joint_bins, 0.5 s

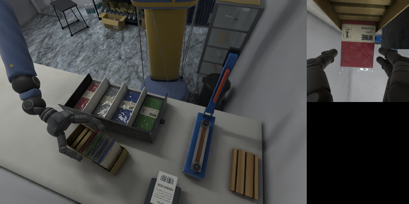R joints 77 55 -112 83 7 34 -18, 910 -260 158, 38 86 -33, -91 41 0, 114, tips 0 -69 177, 15 68 178, -15 67 178. Torso joints 833. Base. Camera 1087 39 756, -53 -9 -84, -9 100 -5

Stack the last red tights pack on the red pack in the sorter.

126 125 129 126 130 127 128 183 128 133 128 128 124 128 128 125 128 128 128 128 128
